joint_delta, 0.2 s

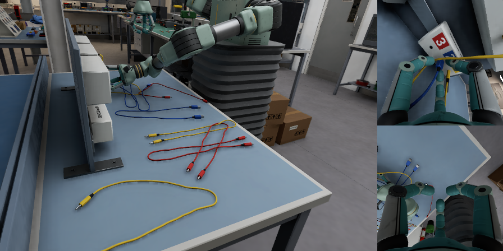R joints 115 51 -102 118 -108 108 24, 420 -245 231, 0 0 -100, -99 -11 0, 26, tips 0 -21 132, 18 11 132, -18 11 133. L joints 75 6 -117 85 24 -95 -36, 671 -12 62, 97 -1 -24, 23 -4 97, 27, tips 0 21 147, 19 -11 147, -18 -11 147. Torso joints 400. Base. Camera 766 1017 384, -41 -79 -46, -90 42 8

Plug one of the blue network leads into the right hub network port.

R500500500500500500500501t500500500i500500500m500500500 L498503503510502489502502t500500500i502497501m500501500 B500500500
